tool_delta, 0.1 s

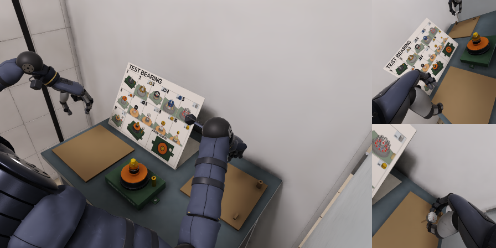R 161 583 565, 2 100 1, 65 -1 76, 23, tips 15 29 124, 24 68 125, 7 66 125, -10 42 57, -22 41 52. L -370 556 760, 0 100 0, -94 0 -34, 43, tips 15 -18 124, 24 -76 125, 7 -75 125, -10 -40 66, -21 -39 59. Base. Camera 1568, 4 62 79, 100 -6 0

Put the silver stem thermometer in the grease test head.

R546454498501501500485t501508498i499496499m500496498r500502499l500501499 L500500500500500500499t500500500i500501500m500500500r500500499l500500500 B500500500
